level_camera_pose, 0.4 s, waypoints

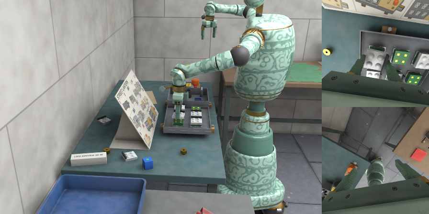R 352 483 2484, -1 100 0, 77 1 64, 110. L 89 682 1535, 0 100 0, 19 0 98, 55. Base. Camera 792, 0 39 92, 100 0 0
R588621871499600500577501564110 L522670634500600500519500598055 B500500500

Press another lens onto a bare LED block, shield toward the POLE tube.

L522675635500600500509500600045
